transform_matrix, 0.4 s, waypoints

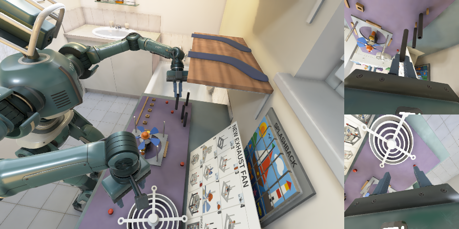R 510 -344 182, -1 0 -100, -58 -82 0, 63. L 583 168 191, 18 -64 -75, 96 27 0, 13. Base. Camera 622 -532 675, -6 75 -66, 99 15 7
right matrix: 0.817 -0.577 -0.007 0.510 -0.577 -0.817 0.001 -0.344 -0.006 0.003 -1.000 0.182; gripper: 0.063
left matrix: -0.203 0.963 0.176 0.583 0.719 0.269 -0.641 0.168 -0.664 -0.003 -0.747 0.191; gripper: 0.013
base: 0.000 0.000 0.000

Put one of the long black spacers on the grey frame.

left matrix: -0.202 0.963 0.176 0.543 0.717 0.268 -0.644 0.017 -0.667 -0.003 -0.745 0.236; gripper: 0.000
